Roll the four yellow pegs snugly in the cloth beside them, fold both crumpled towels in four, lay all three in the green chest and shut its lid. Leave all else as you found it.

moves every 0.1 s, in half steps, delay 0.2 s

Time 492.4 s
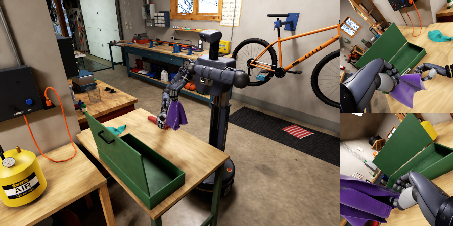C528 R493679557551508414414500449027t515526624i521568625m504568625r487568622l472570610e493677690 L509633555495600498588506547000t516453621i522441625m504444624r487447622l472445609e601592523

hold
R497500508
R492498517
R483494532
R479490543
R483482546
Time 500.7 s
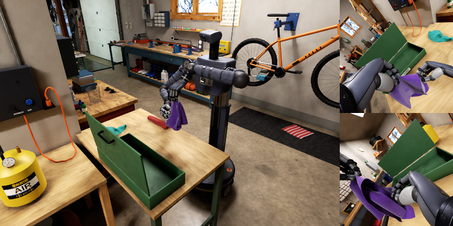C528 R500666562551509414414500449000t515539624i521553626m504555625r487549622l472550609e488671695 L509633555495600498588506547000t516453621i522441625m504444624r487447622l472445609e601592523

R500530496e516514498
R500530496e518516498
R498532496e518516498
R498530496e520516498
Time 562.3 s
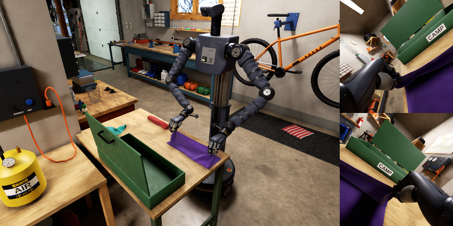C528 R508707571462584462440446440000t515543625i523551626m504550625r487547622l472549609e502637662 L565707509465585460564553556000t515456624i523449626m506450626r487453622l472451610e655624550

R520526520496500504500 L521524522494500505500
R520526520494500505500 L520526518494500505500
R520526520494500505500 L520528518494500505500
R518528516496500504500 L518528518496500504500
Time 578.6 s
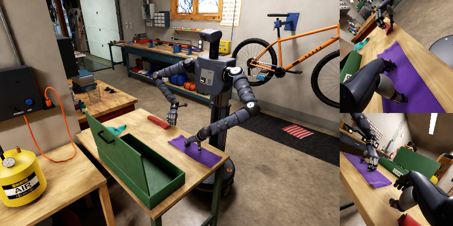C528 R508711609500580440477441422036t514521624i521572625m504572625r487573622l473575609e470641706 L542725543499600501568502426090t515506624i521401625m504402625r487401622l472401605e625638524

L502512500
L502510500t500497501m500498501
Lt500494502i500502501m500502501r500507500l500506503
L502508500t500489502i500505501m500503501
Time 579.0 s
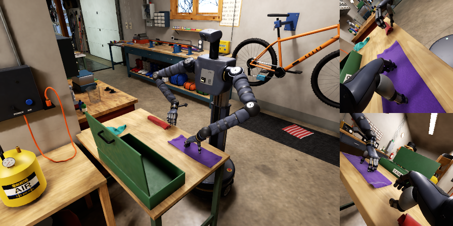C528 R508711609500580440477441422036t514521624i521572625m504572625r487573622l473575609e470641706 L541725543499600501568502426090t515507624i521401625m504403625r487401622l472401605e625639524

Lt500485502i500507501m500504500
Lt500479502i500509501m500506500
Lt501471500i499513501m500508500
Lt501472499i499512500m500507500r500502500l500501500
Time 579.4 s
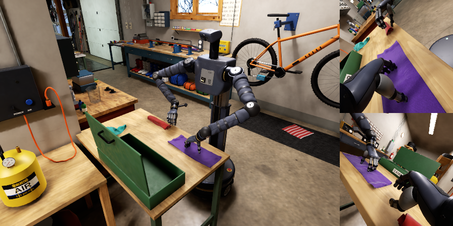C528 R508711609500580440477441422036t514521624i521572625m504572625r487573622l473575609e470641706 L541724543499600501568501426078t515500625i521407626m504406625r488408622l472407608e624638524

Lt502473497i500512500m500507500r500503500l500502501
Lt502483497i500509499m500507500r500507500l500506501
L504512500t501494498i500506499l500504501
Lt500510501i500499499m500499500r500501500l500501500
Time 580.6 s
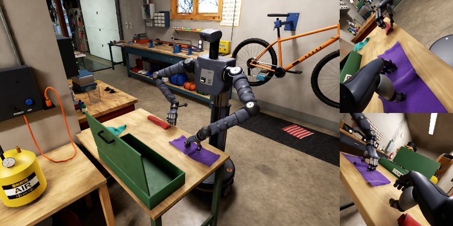C528 R508711609500580440477441422036t514521624i521572625m504572625r487573622l473575609e470641706 L541725543499600501568501426079t515503624i521409625m504409625r488409622l473408608e624639524

L504510500t501466499i499514500m500508500
Lt502463497i499516500m500509500r500502500l500501500
L502512500t502470495i500515499m500510499r500505500l500505500
Lt502486497i500512498m500510499r500511500l500511500
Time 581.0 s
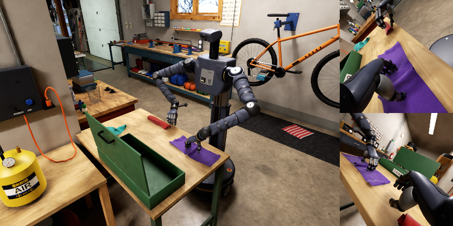C528 R508711609500580440477441422036t514521624i521572625m504572625r487573622l473575609e470641706 L542724543499600501568501426054t514485624i521418625m504415625r488414622l473413609e625638524

Lt500499500i500509499m500507500r500509500l499508500
L506510497t499511503i500499500m500499501r500502500l499500500
Lt499522503i500491501m500493501r500494500l500493500
Lt499523503i501489501m500491501r500492500l500492500
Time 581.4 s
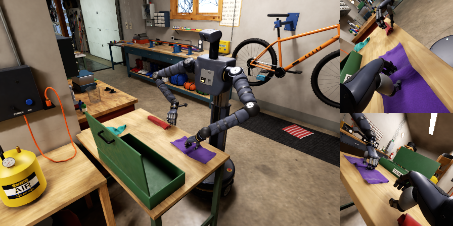C528 R508711609500580440477441422036t514521624i521572625m504572625r487573622l473575609e470641706 L541725543498600502568503426027t516467622i520427624m504425624r488424622l472422610e624639524

Lt499522502i501489501m500492501
Lt500519501i501492500m500494501
Lt501517500i500495500
Lt501514500m499497500
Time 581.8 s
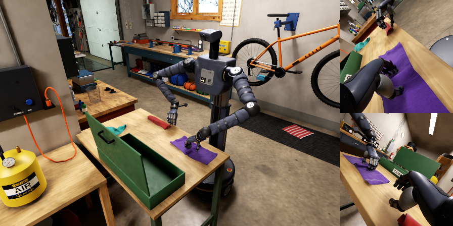C528 R508711609500580440477441422036t514521624i521572625m504572625r487573622l473575609e470641706 L541724543499600501568502426053t514484624i521416625m504416625r488416622l472414610e624639524

Lt501502500i499500500m499499500r500503500l500502500
L506510497t501484500i500507500m500503500r500504500l500504500
Lt502471497i500513499m500507499
Lt503462493i500518499m500510499
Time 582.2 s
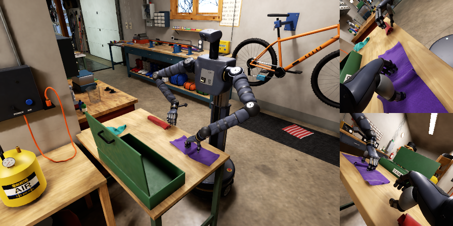C528 R508711609500580440477441422036t514521624i521572625m504572625r487573622l473575609e470641706 L541724543499600501568501426067t514495624i521413625m504414625r488417622l472415610e624638524

Lt503468492i499516498m500509499r500504500l500504500
Lt502487497m500508500r500508500l500508500
L504510498t500500501i500506499m500504500r500506500l500506500
Lt499512505i500499501m500499501r500502500l500501500
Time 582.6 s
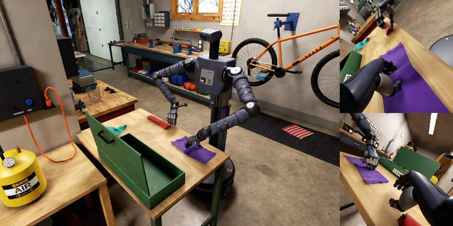C528 R508711609500580440477441422036t514521624i521572625m504572625r487573622l473575609e470641706 L541725543499600501568502426016t517458618i521429624m504425624r488422622l472420610e625639524

Lt498522505i501493501m500495501r500497500l500496500
Lt499522504i501492501m500494501r500496499
Lt499518502i501491501
Lt500516502i500493501m500496501r500498500
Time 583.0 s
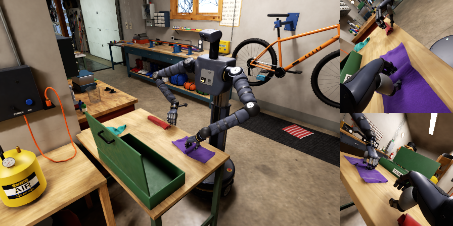C528 R508711609500580440477441422036t514521624i521572625m504572625r487573622l473575609e470641706 L541725543498600502568502426032t515472623i521427624m504425624r488423622l472421610e625639524

Lt500515501i500495501
Lt501514501m500498501
Lt501512501
hold
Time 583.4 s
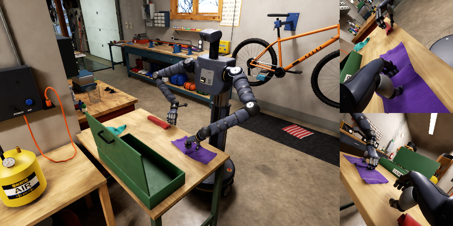C528 R508711609500580440477441422036t514521624i521572625m504572625r487573622l473575609e470641706 L541724543499600501568502426049t514484624i521421626m504421625r488421622l472420610e624639524

Lt501503500i500499500r500503500l500501500
Lt501492500i500504500m500502500r500505500l500504500
Lt502483498i500508499m500504499
Lt502476496i499511498m500506498
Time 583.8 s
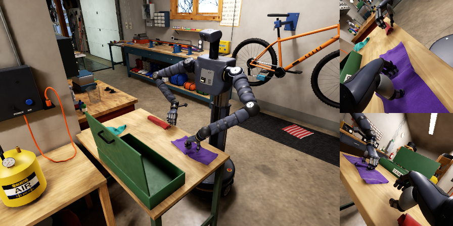C528 R508711609500580440477441422036t514521624i521572625m504572625r487573622l473575609e470641706 L541724543499600501568501426050t514487624i521421626m504422625r488425622l472423610e624638524

Lt502481497m500505499r500502500l500502500
Lt501492499i500506500m500504500r500504500l500504500
Lt500502502i500503501r500505500l500505500
Lt500505502m500502501r500505500l500505500
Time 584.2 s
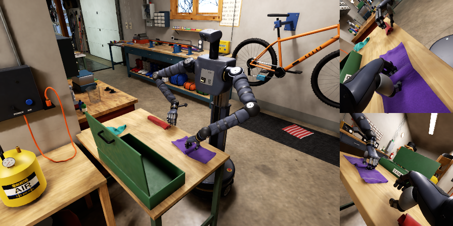C528 R508711609500580440477441422036t514521624i521572625m504572625r487573622l473575609e470641706 L541725543499600502568502426023t516467621i521429624m504428624r488428622l472426610e624639524

Lr500505500l500505500
Lt500504501m500502500
Lm500502500r500503500l500503499
Lt500504501
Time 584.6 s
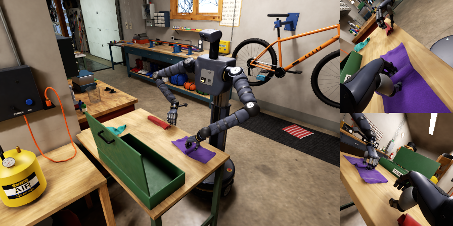C528 R508711609500580440477441422036t514521624i521572625m504572625r487573622l473575609e470641706 L541725543498600502568502426025t516469623i521430625m504430625r488434622l472432610e624639524

Lt500505501l500501500
L506510495498500496500
hold
L506510497495500494500
Lt500503501
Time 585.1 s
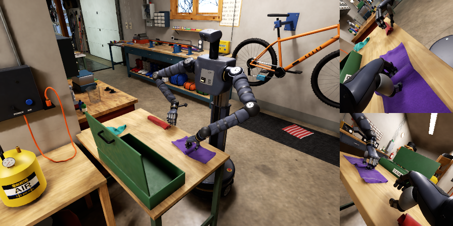C528 R508711609500580440477441422036t514521624i521572625m504572625r487573622l473575609e470641706 L541724543499600501568501426027t515472623i521430625m504431625r488435622l472434609e624639524

L504510498496500496500t500504501i500500501m500499501r500498500l500498500
Lt500506501i501497501m500496501r500493500l500493500
L506510497t500507500i500495500m500494500r500490500l500489500
L506510497t500506500r500491500
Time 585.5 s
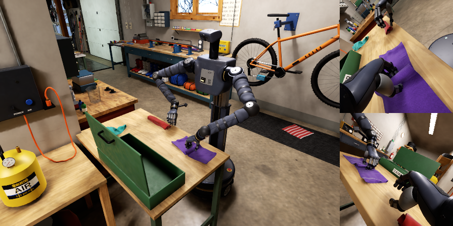C528 R508711609500580440477441422036t514521624i521572625m504572625r487573622l473575609e470641706 L541724543501600499568499427031t515476624i521430625m504430625r488433622l472431609e623638524

Li500495500m500495500
Li501495501m500496501
Lt500502500i501495501
L502508500t500499500i500498501m500500501r500502500l500502500
Lt500494499i500501500r500506500l500506500
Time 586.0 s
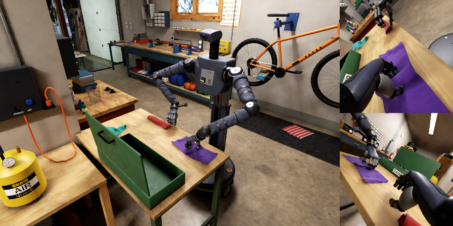C528 R508711609500580440477441422036t514521624i521572625m504572625r487573622l473575609e470641706 L541724543501600499568499427041t515481624i521427625m504425625r488424622l472423609e624638524

Lt501488499i500504500m500502500
Lt501484497i500507499m500503499
Lt501485497i500508499m500504499r500503500l500502500
L504510498t501487497i500509499m500505500r500503500l500503500
Lt500496499i500505499r500504500l500504500
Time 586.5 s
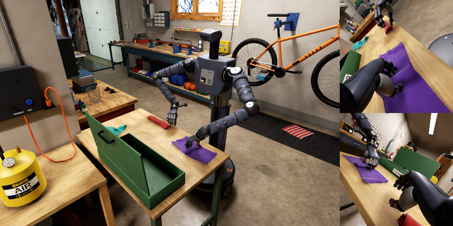C528 R508711609500580440477441422036t514521624i521572625m504572625r487573622l473575609e470641706 L541724543501600499568499427020t516466622i521432624m504429624r488430622l472429609e623638524

Lt499501501i500503500r500504500l500504500
L506510497t499503501r500504500l500504500
Lt499504501i500501500r500501500l500501500
Lt499509502i500499501m500501501r500498500l500498500
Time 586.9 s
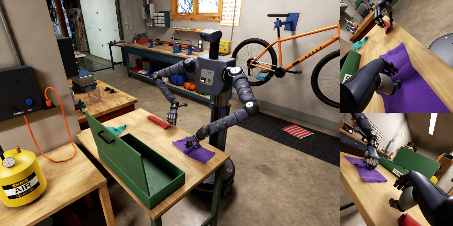C528 R508711609500580440477441422036t514521624i521572625m504572625r487573622l473575609e470641706 L541725543501600499568499426015t516464622i521435624m504432624r488435622l472433609e623638524

L506508497t500503501i500498501m500499501r500500499l501500500
Lt500495499i500501500m500500501r500501500l500501500
Lt501488497i500504499m500502499
Lt501488497i500505499r500501500l500501500
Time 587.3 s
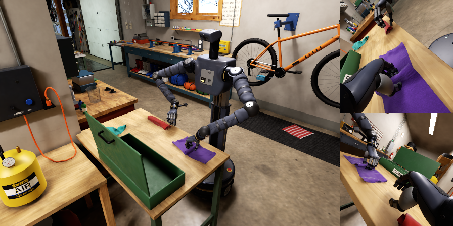C528 R508711609500580440477441422036t514521624i521572625m504572625r487573622l473575609e470641706 L541724543501600499568499427019t515468623i521435625m504432625r488435621l473433609e624638524

L504510498t502483494i500510498m500505499r500501500l500501500
Lt502482492i499511497m500505499r500501500
Lt502481491i499513496m500506498r500502500l500502500
Lt502481491i499513496r500502500
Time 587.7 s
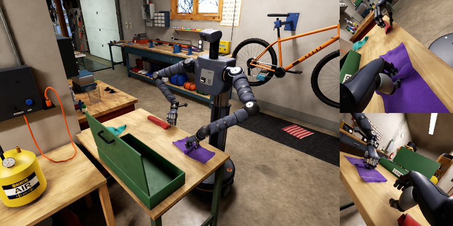C528 R508711609500580440477441422036t514521624i521572625m504572625r487573622l473575609e470641706 L541725543501600499568499427008t516459621i521437624m504435624r488436622l472434609e623638524

Lm500505499
Lm500505499r500502500l500501500
L506510499t502482491i500513496l500501500
Lt502481491m500505499
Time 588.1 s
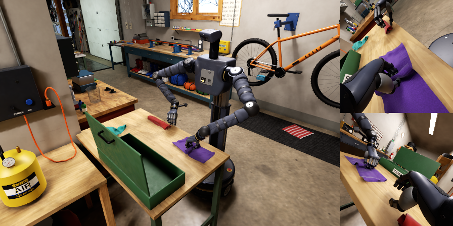C528 R508711609500580440477441422036t514521624i521572625m504572625r487573622l473575609e470641706 L541725543501600499568499427005t517457621i521438624m504437624r488439622l472437609e623638524

Ll500501500
Lm500505499r500502500
L506512499l500501500
hold
Li500514496m501505498
hold
Lt502480491
L506510499l500501500
Lm500505499
L506512499m500506498r500502499
hold
Lt501480490i499515495m500506498l500501500
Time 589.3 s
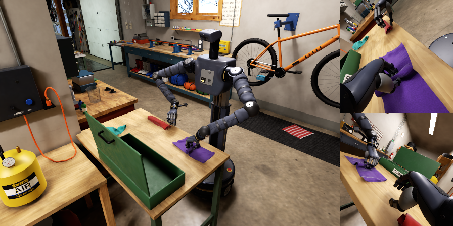C528 R508711609500580440477441422036t514521624i521572625m504572625r487573622l473575609e470641706 L541724543501600499568499427004t517457621i521438624m505438624r487440622l472439609e623638524

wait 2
L502496500
L504492500
L504484498t502479490r500502500
L502472500
L500462502m500506498
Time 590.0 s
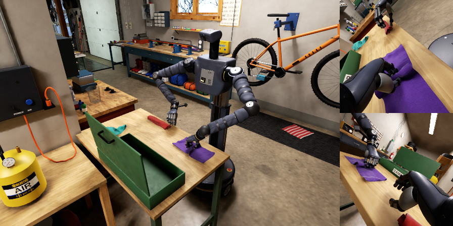C528 R508711609500580440477441422036t514521624i521572625m504572625r487573622l473575609e470641706 L542723543502600499568498426003t517457621i521438625m504439624r487440622l472440609e624637523

L498462504502500500500l500501500
L496462502i499516494
L496462500t501479490
L496462502
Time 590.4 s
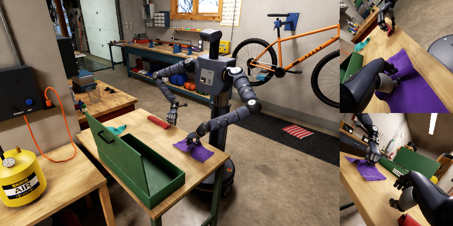C528 R508711609500580440477441422036t514521624i521572625m504572625r487573622l473575609e470641706 L541715543502600499568498426003t517456621i521438625m504439624r487441622l472440609e626633522

L498464504502500502500
L496464504m500506498r500502500
L494464505
L495464507i499517494
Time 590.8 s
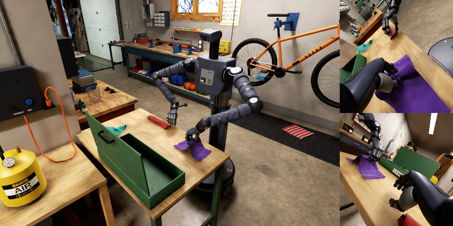C528 R508711609500580440477441422036t514521624i521572625m504572625r487573622l473575609e470641706 L541708544501600500568500426003t517456622i521438625m504439624r487441622l472441609e628629521

L493466507
L491466509502500502500
L491466511l500501500
L489464511m500506497
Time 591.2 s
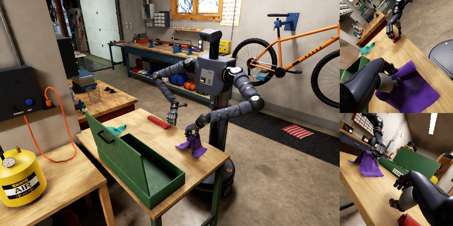C528 R508711609500580440477441422036t514521624i521572625m504572625r487573622l473575609e470641706 L539700545500600500568500426003t517456622i521438625m504439624r487442622l472441609e628627521

L487466513t501478489
L485466514
L486466516502500502500
L486468518
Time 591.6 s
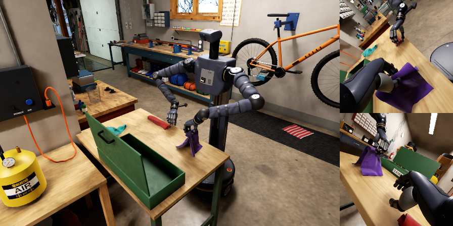C528 R508711609500580440477441422036t514521624i521572625m504572625r487573622l473575609e470641706 L537692548500600501568501426003t517456622i521438625m504440624r487442622l472442609e626624520

L486468518r500502499
L486470516
L485472514
L489480511
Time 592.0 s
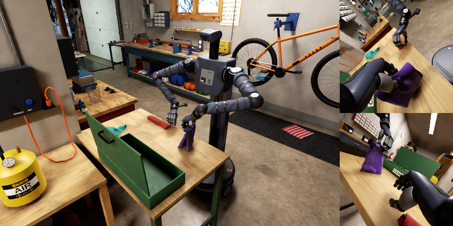C528 R508711609500580440477441422036t514521624i521572625m504572625r487573622l473575609e470641706 L533685552499600502568502426003t517456622i521438625m504440624r487442622l472442609e624622520

L493488507502500502500
hold
hold
hold
